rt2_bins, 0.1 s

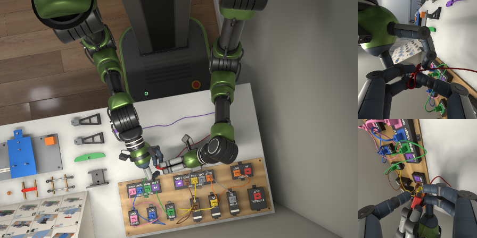R 524 -97 113, 54 36 -76, -84 17 -52, 21, tips 0 -20 129, 12 18 131, -12 19 131. L 523 -88 127, 13 -97 -21, 0 22 -98, 0, tips 0 4 126, 12 -11 134, -12 3 125. Base. Camera 461 -22 1401, -7 2 -100, 18 98 0

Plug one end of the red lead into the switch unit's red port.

0 126 126 129 130 130 126 211 128 128 128 128 128 128 128 128 128 128 128 128 128 128 128 255 128 128 128 128 128 128 128 128 128 128 128 128
